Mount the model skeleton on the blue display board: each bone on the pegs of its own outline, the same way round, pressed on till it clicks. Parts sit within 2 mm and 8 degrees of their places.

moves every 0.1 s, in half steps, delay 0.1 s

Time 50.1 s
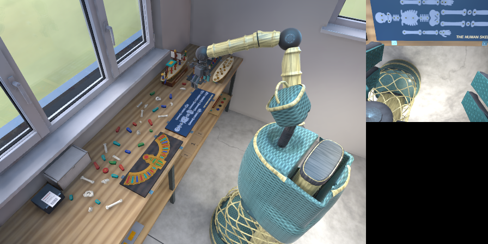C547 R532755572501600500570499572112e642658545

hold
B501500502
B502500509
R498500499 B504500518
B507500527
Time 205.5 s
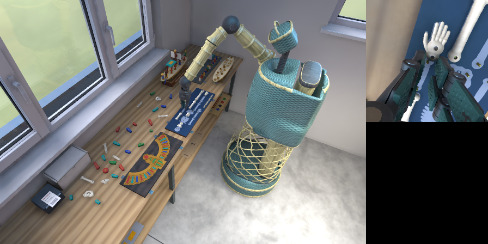C547 R507828596500600500591500459016e578679630

R500514500
R500510500
R500508500
R502508501
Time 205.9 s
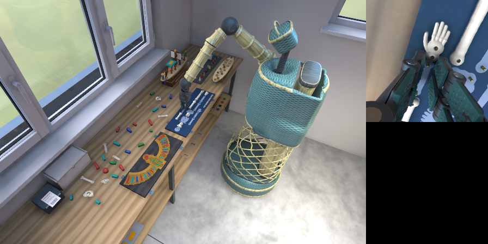C547 R506831596500600500591500459016e577680629

R502506501
R500506500
hold
hold
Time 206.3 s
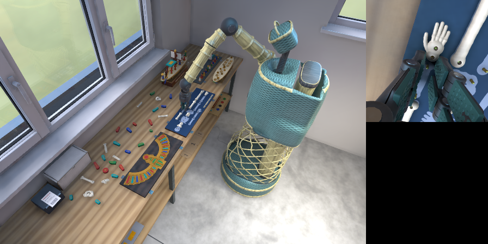C547 R507832596500600500591500459016e576681628

hold
R500500500500500500510
R500500500500500500505
hold
hold
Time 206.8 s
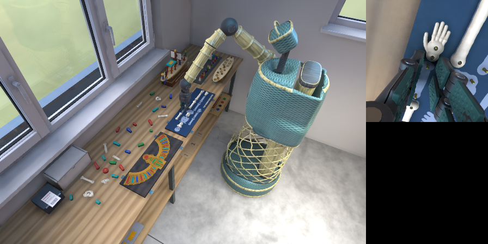C547 R507832596500600500591500459026e576681628

hold
hold
R500488500
R500470500e514484515
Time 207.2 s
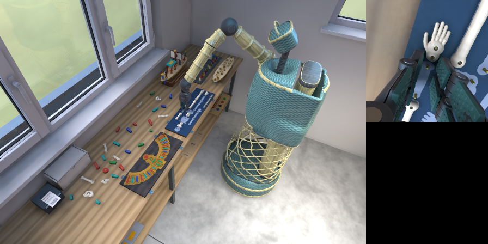C547 R507832596500600500591500459021e576681628

R504464506e516482521
R508478518e514486520
R507494517e508492513
R503500510e502496507
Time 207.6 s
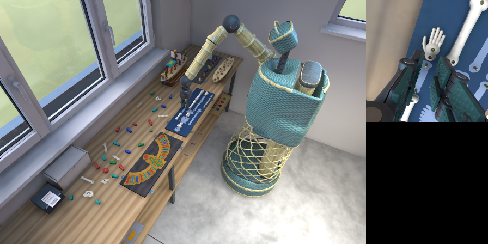C547 R508827598500600500591500459021e579678632

Re499498502
hold
R500500500500500500479
hold
